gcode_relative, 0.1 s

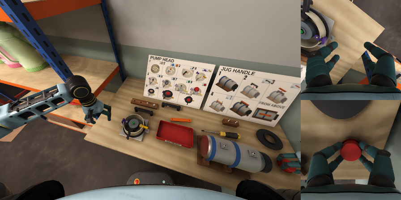R 194 -660 27, 0 0 -100, -30 -96 0, 36, tips 19 -26 131, 19 26 131, -19 26 131, -19 -26 131. L 399 257 125, 1 0 -100, -23 97 0, 59, tips 19 38 131, 19 -38 131, -19 -38 131, -19 38 131. Base. Camera 129 -2 599, 64 0 -77, 0 -100 0

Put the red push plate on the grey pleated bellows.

T1 G91 G1 X10.8 Y13.0 Z7.8 A0.0 B0.0 C0.0 S20.5
T2 G91 G1 X0.0 Y0.0 Z0.0 A0.0 B0.0 C0.0 S59.9
